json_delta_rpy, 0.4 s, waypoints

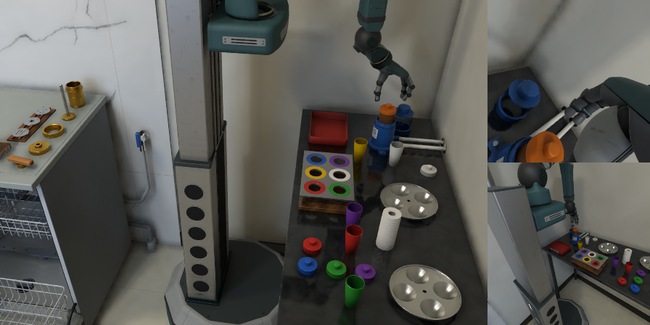R 493 153 1043, 1 -1 -100, 95 32 1, 71, tips 16 4 125, 21 90 126, 4 90 125. Camera 242 -1271 1766, -13 80 -58, 99 16 0

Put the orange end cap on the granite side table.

{"arm": {"position": {"x": -1.7, "y": -4.7, "z": -36.2}, "rotation": {"roll": 0.6, "pitch": 0.6, "yaw": -1.5}, "grip": 0.48, "thumb": {"thumb_x": -0.9, "thumb_y": 13.2, "thumb_z": -0.2}, "index": {"index_x": 0.0, "index_y": -13.7, "index_z": 0.0}, "middle": {"middle_x": 0.0, "middle_y": -14.6, "middle_z": 0.6}}}
